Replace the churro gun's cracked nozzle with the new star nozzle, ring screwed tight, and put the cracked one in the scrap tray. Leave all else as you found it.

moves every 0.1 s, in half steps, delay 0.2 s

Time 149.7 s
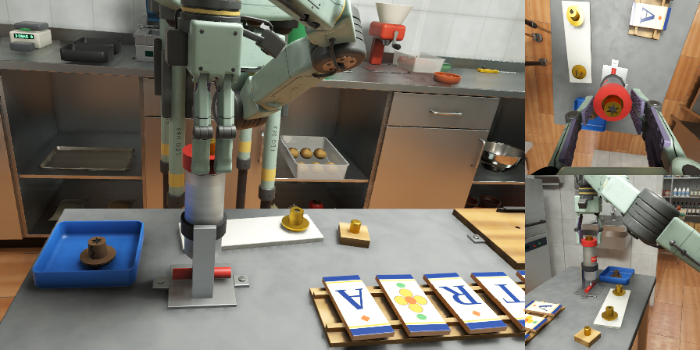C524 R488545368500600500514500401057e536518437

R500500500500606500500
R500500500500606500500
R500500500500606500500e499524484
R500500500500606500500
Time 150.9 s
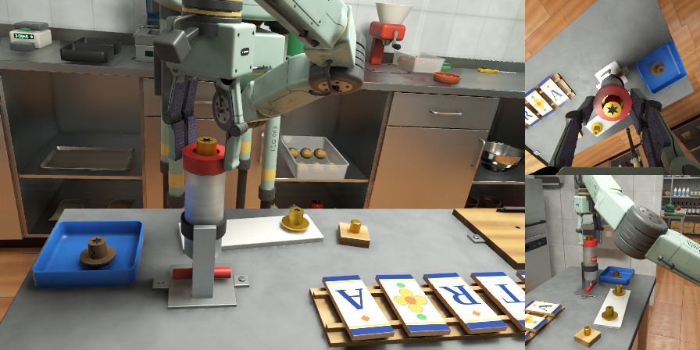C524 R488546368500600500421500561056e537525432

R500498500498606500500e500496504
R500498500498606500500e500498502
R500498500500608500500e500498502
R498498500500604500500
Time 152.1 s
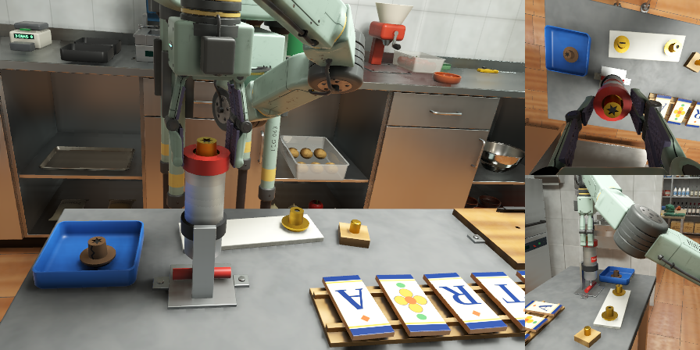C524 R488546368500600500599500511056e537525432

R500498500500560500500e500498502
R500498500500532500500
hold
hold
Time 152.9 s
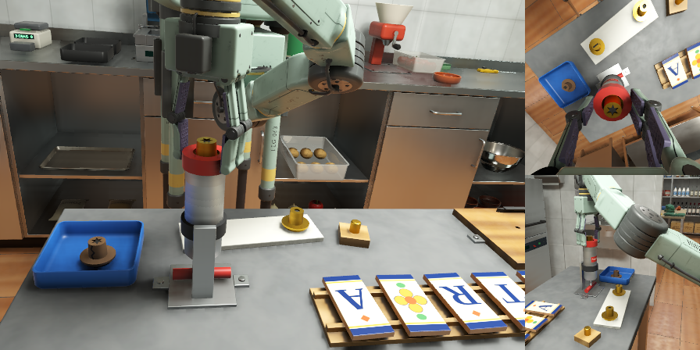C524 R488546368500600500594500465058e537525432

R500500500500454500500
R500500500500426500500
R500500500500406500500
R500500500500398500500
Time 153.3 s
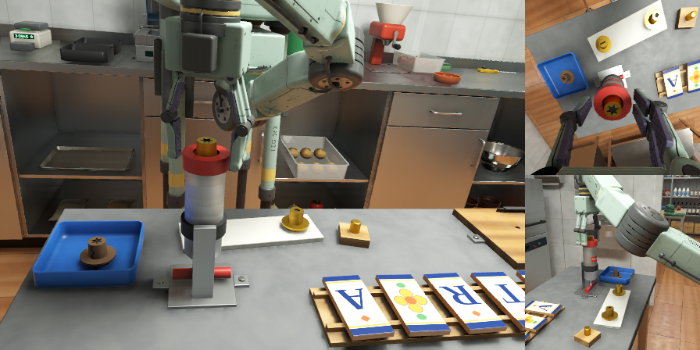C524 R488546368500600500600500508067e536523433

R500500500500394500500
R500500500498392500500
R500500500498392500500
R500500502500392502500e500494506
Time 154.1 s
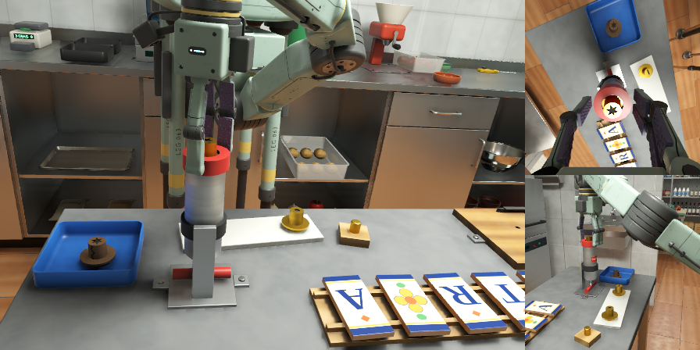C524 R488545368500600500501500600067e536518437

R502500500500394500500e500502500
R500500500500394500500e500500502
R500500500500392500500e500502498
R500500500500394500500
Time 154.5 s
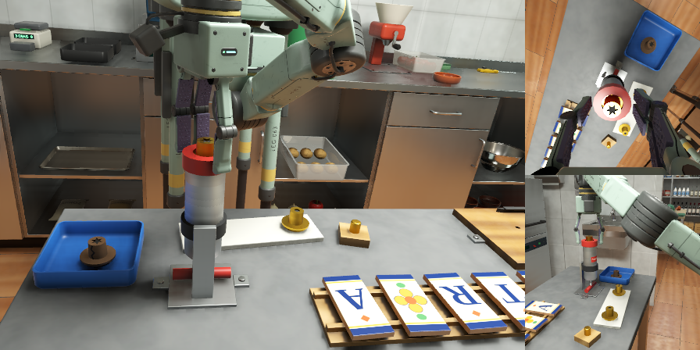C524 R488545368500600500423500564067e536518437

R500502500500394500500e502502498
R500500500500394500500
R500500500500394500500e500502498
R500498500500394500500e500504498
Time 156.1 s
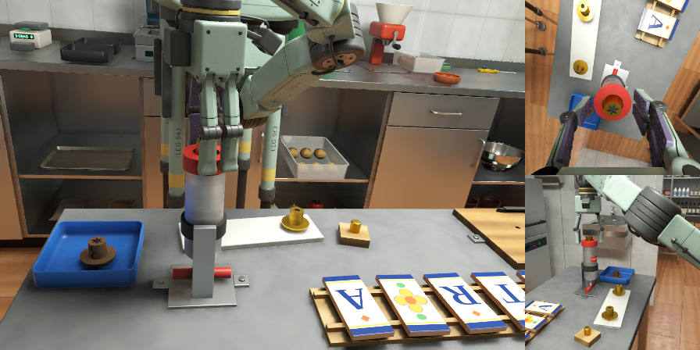C524 R488546368500600500547500412067e535516438

R500502500500502500479
R500504500498508500500
R500502500498526500500
R500500500500548500500
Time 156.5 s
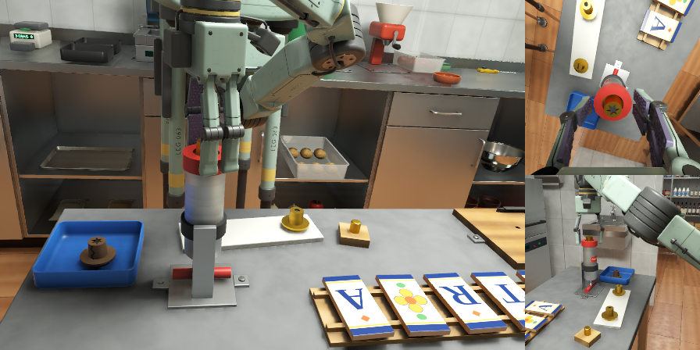C524 R488546368500600500545500411063e536516438

R500500500502572500500
R500500500500594500500
R500500500500602500500
R500500500502606500500
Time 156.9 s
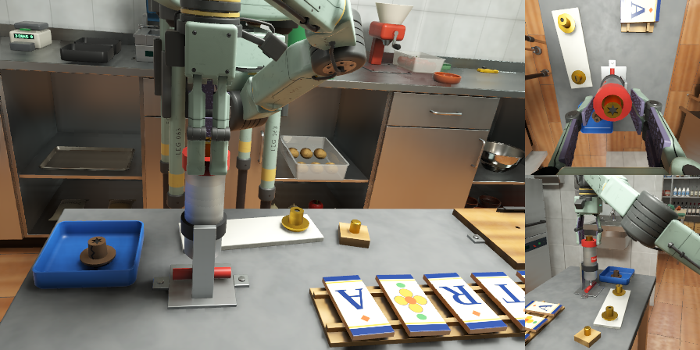C524 R488546368500600499486500401057e537519436

R500500500500608500500
R500500500500606500500
R500500500502604500500
R500498500500606500500
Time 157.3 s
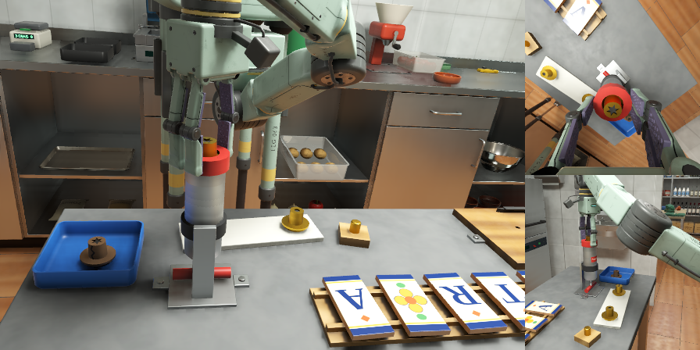C524 R488546368500600499426500433056e537524434

R500498500500606498500e495508492
R500498500500604498500e496500498
R500498500500606498500e496496500
R500498500500606498500e498496500
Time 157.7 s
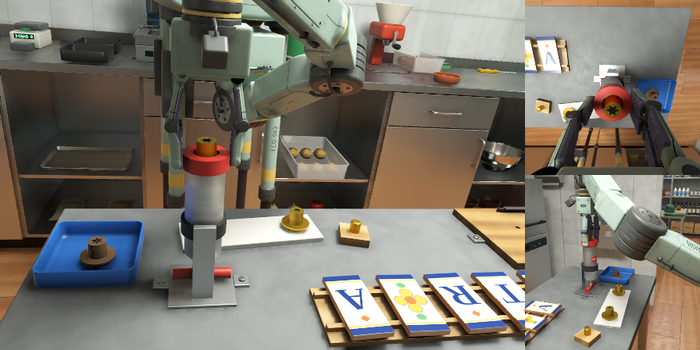C524 R488546368499600500400499505056e537526432

R500498500500604498500e498496500
R498498500500606498500e496498500
R498498500500608498500e496498500
R498498500498604498500e498498500
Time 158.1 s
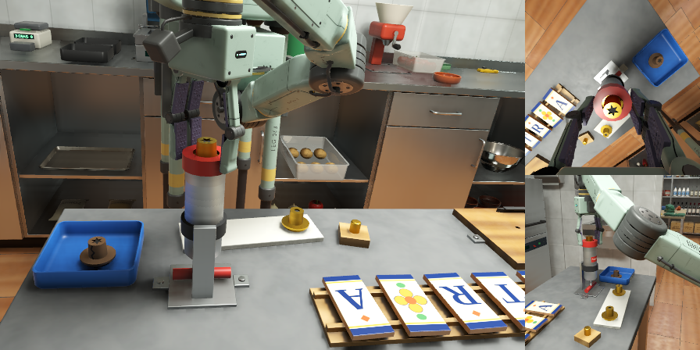C524 R488546368499600500434499575056e537526432

R500498500498606500500e500498500
R500498500498606500500e500496502
R500498500498606500500e500496502
R498498500498604500500e500498500
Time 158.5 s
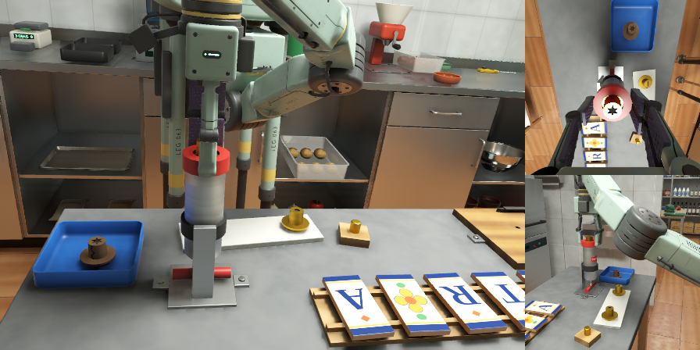C524 R488546368500600501507499600056e537526432

R498498500498606500500e502498500
R500498500498606500500e502498502
R500498500498606500500e502500502
R500496500498606500500e502500502
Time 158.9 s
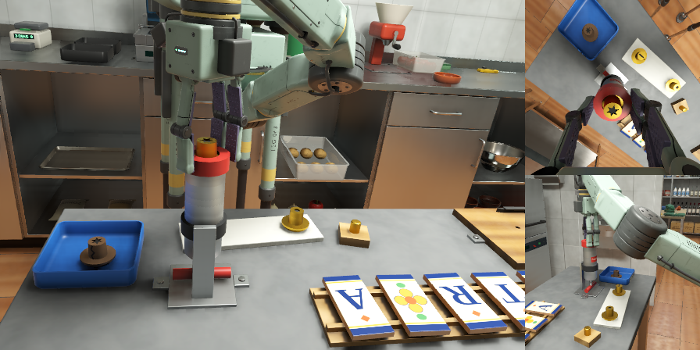C524 R488546368500600501576499565056e537525432

R500496500500606500500e502500502
R500496500500602500500e500498502
R500496500500584500500
R500496500500560500500e500500502
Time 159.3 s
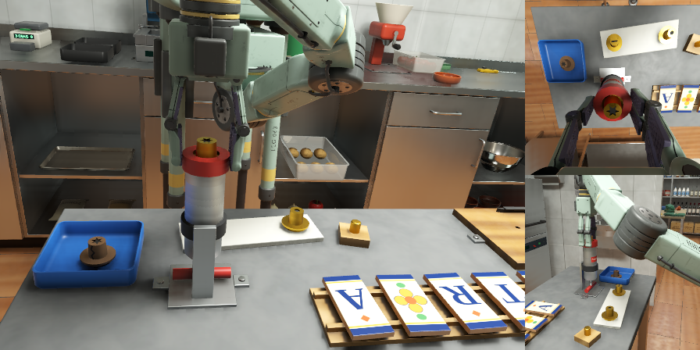C524 R488546368501600500600499492056e537525432

R500496500500534500500
hold
hold
R500496500500498500510
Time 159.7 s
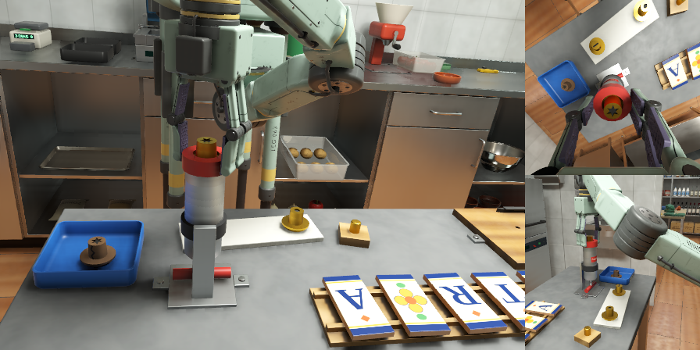C524 R488546368500600500594500465056e537526432

R500496500500494500500
R500496500500476500500
R500502500500454500500
R500502500500428500500
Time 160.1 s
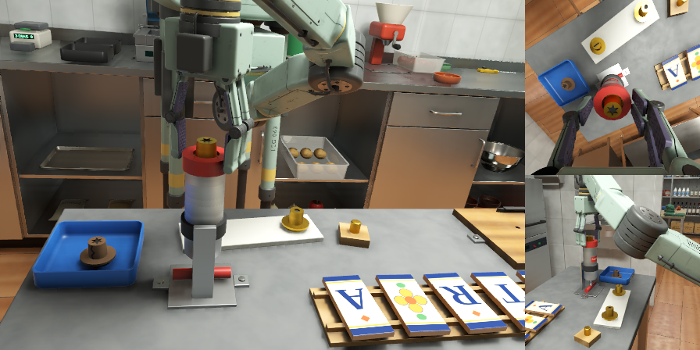C524 R488546368501600500597499477067e537525432

R500500502500408502500
R500500500500396502500
R500500500500394500500
R500500500500394500500
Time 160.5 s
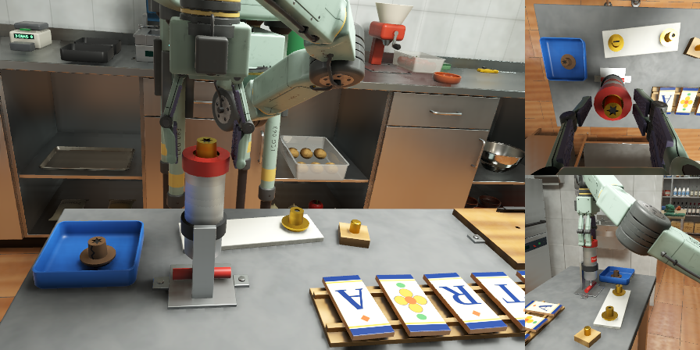C524 R488546368500600500590500544067e537522434

R500500500500396500500
R500500500500396500500e498490506
R500500500500398500500
R500500500500396500500e500494506
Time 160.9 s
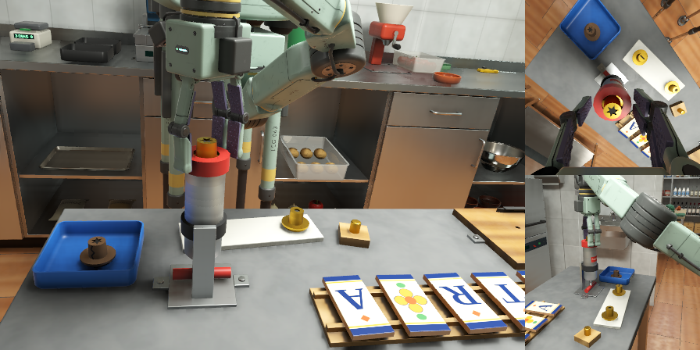C524 R488546368500600500543500590067e536519436

R500498500500394500500e500502500
R500500500500394500500
R500502500500396500500e502504500
R500500500498396500500
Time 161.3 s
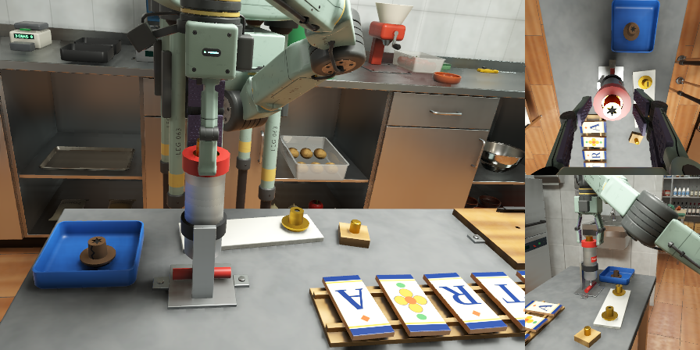C524 R488546368500600501467499594067e536518437

R500500500500396500500e502504498
R500498500500394500500e502504498
R500500500500394500500e500500500
R500500500500394500500e500502500
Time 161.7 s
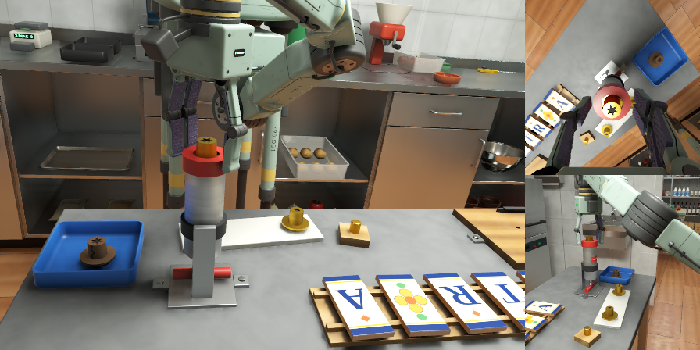C524 R488546368500600500410500544067e536518437

R500500500500396500500
R500500500500396500500e502504498
R500500500500400500500
R500502500500418500500
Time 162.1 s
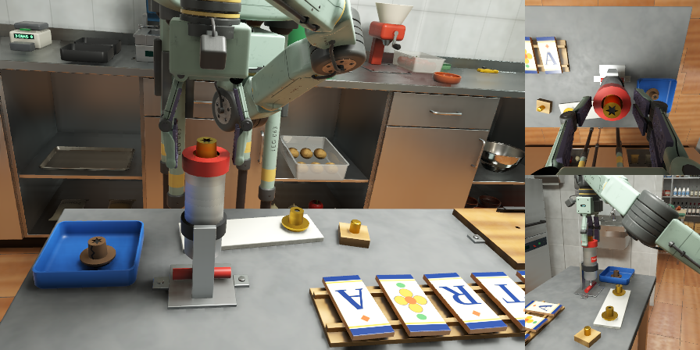C524 R488546368500600500408500460067e536518437

R500500500500440500500e500502500
R500498500500468500500
hold
hold
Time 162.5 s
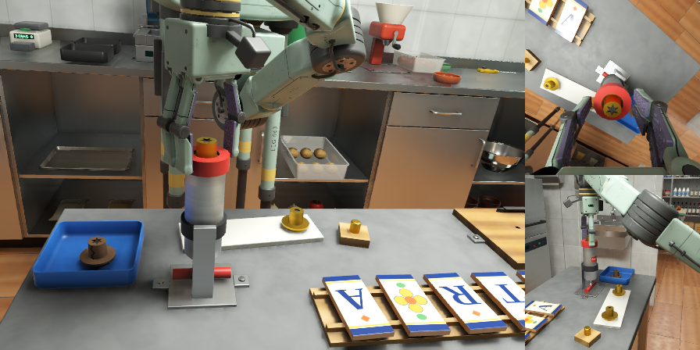C524 R488546368500600500430500429067e536518437

hold
R500502500500502500479
R500504500500508500500
R500502500500524500500
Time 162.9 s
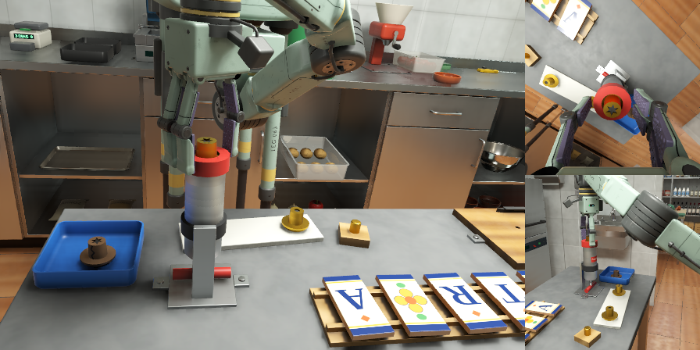C524 R488546368500600500429500429065e536518437

R500500500500546500500
R500500500500574500500
R500500500500594500500
R500500500500602500500
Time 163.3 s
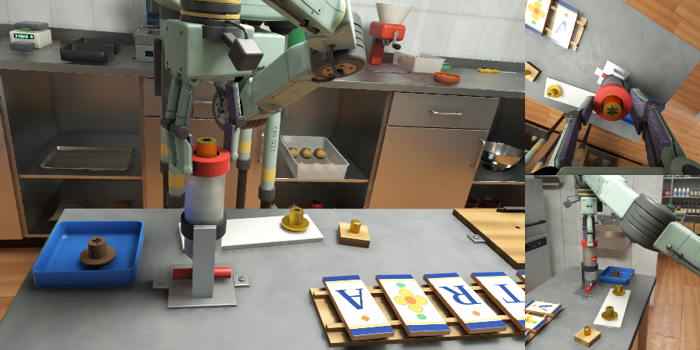C524 R488546368500600500410500457057e536520436

R500500500500604500500
R500500500500606500500
R500500500500604500500
R500500500500604500500
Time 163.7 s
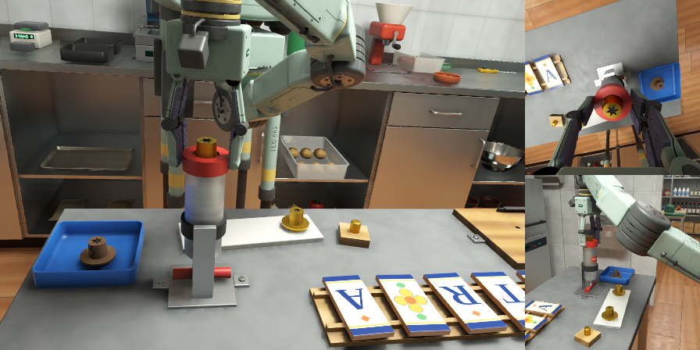C524 R488546368500600500405500532056e537524433

R500500500500604500500e500504496
R500500500500604500500e498496500
R498500500500604500500e498496500
R498498500500592500500
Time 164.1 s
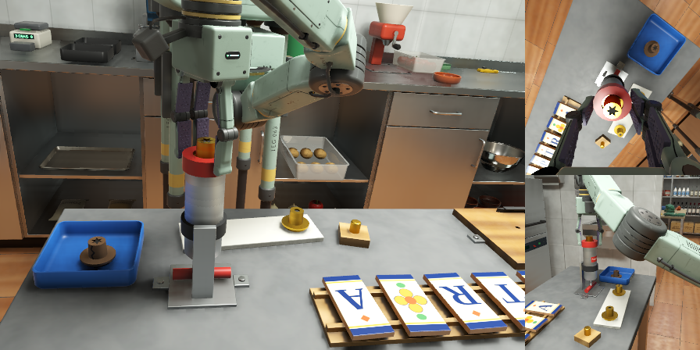C524 R488546368500600500455500589056e537526432

R498498500500578500500e498498500
R498498500500558500500
R498498500500544500500
R498498500500538500500e498496500
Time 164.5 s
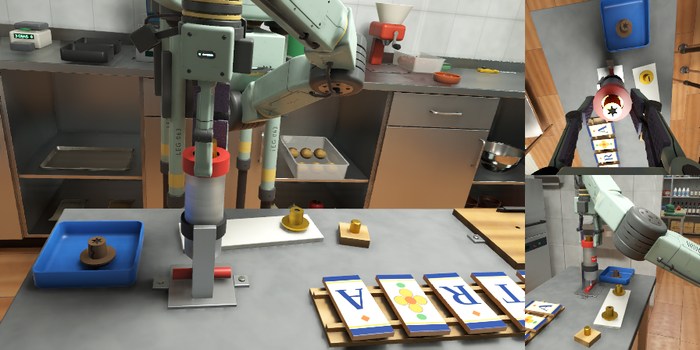C524 R488547368500600500511500599056e537526432

R498498500500536500500
R498498500500536500500
R498498500500536500500e498498500
R498498500500536500500
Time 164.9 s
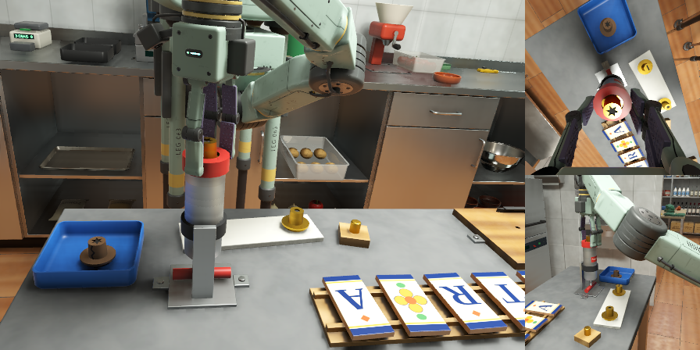C524 R488547368500600500538500593056e537526432

R498498500500536500500
R498498500500534500500e498496500
R498498500500534498500
R498498500500536498500
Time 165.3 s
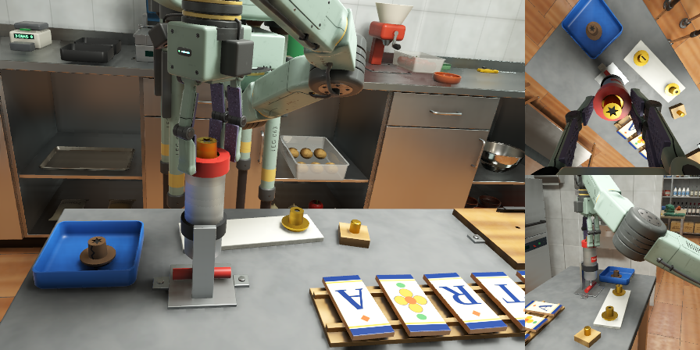C524 R488547368500600500561500579056e537526432

R498498502500534500500e498498500
R498498502500534500500
R498498502500536498500
R498498500500536498500e498496500
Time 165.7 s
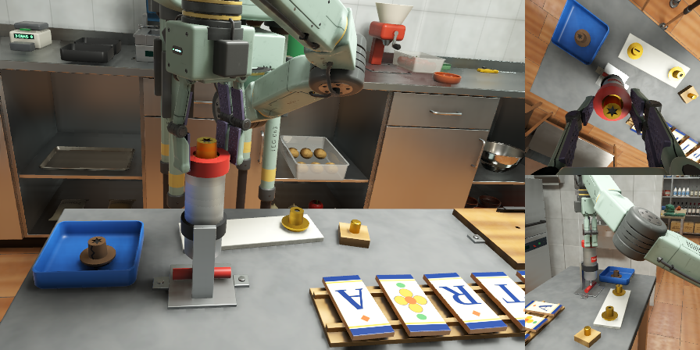C524 R488547368500600500582500558056e537526432

R498498502500534498500
R500498502500534498500
R500498502500536498500e498496502
R498498502500536498500
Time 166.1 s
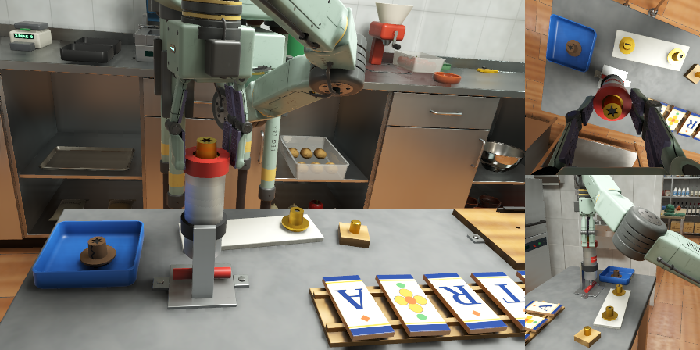C524 R488547368500600500594500534056e537526432

R498498502500536498500
R500498502500534498500e498496502
R500498502500536498500
R500498502500536498500
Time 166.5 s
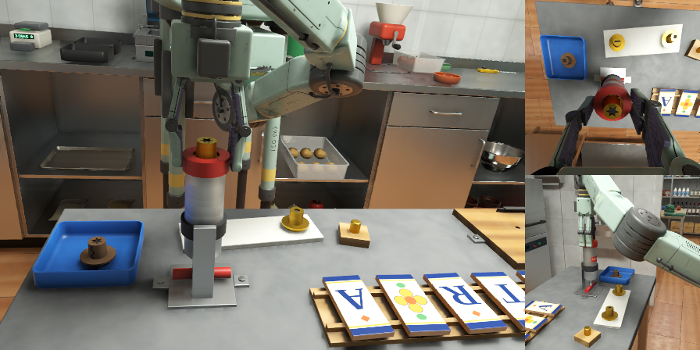C524 R488547368500600500600500509056e537526432

R500498502500534498500e498496500
R500500500500494500500
hold
hold
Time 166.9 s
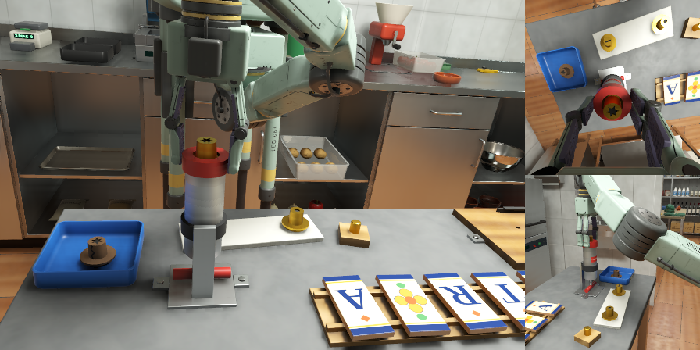C524 R488547368500600500600500499056e537526432

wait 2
R500500500500502500500
R500500500500508500500
R500500500500516500500
R500500500500524500500
hold
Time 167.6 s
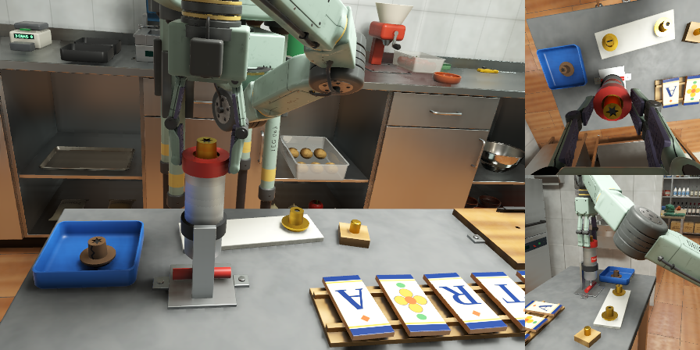C524 R488547368500600500600500497056e537526432

R500500500500512500500
hold
R500500502
R500500502500506500524
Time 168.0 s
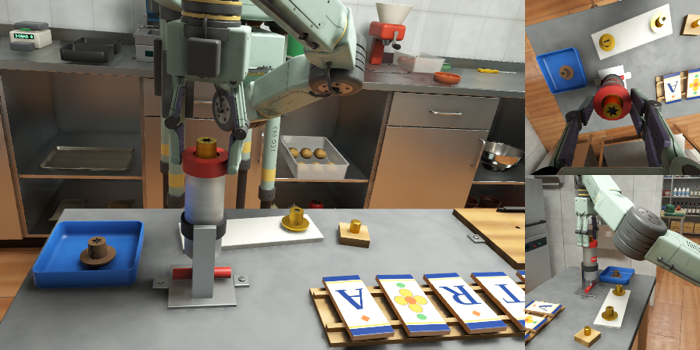C524 R488547368500600500600500491056e537526432

hold
hold
hold
hold
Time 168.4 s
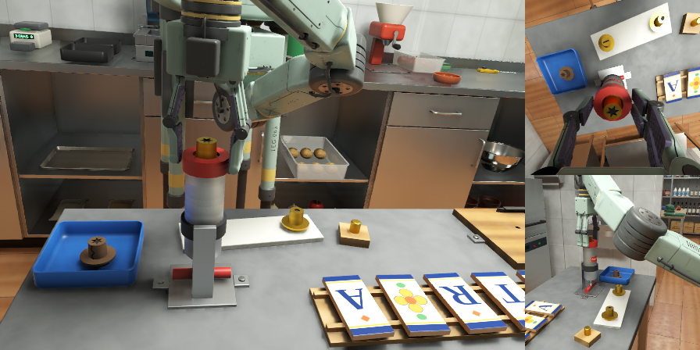C524 R488547368500600500599500489068e537526432

hold
R500496500
R500484500498500502500
R500468500494500502500
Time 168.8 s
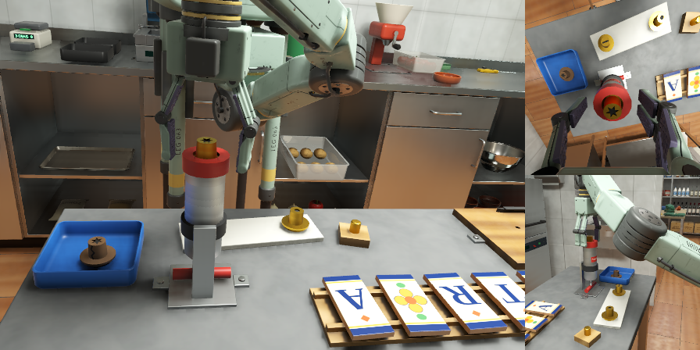C524 R488546368499600500599500489080e537526432

R500448506490498503500
R501436516484494505500
R503452536480484505500
R504474556476476506500
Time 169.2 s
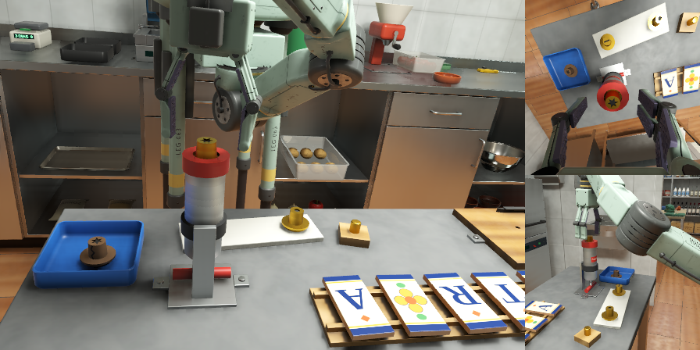C524 R488535370497599490600503492080e538522435

R505486568476470506500
R505488570476470506500
R505488568478472508500
R505488564480474507500
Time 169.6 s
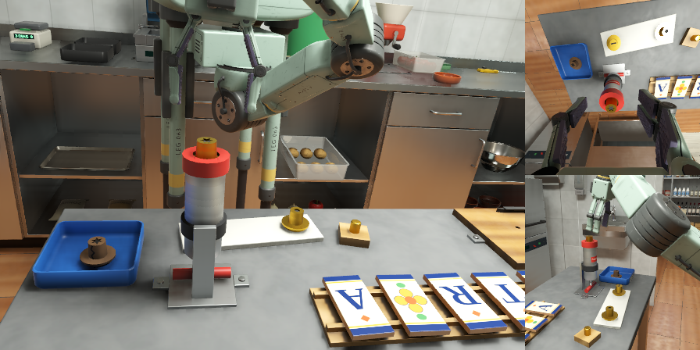C524 R489532383497596474599506510080e551519448

R504488554482478507500
R503490542486484507500
R504492530492488507500
R501496518496492504500
